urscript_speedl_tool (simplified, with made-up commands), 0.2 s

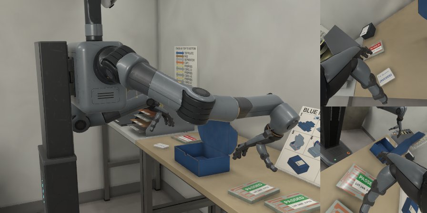R 334 436 1175, 0 100 0, -58 0 81, 96, tips 17 -36 107, 32 129 107, 6 130 109, -20 129 105. L 2 435 1759, -1 100 0, -70 0 -71, 96, tips 17 27 115, 31 -119 115, 6 -120 116, -19 -120 113. Base. Camera 1344, 0 18 98, 100 2 0

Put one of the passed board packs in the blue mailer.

right: speedl(in_tool([0.001, -0.001, 0.010, 0.00, 0.00, 0.00]), a=5)
right: rq_move(0)
right: set_thumb([-0.001, 0.012, 0.012])
right: set_index([-0.006, -0.024, 0.024])
right: set_middle([0.000, -0.017, 0.016])
right: set_ring([0.000, -0.017, 0.017])
left: speedl(in_tool([0.000, 0.000, 0.000, 0.00, 0.00, 0.00]), a=5)
left: rq_move(0)
left: set_thumb([0.000, 0.000, 0.000])
left: set_index([0.000, 0.000, 0.000])
left: set_middle([0.000, 0.000, 0.000])
left: set_ring([0.000, 0.000, 0.000])
set_base([0.000, 0.000, 0.00])
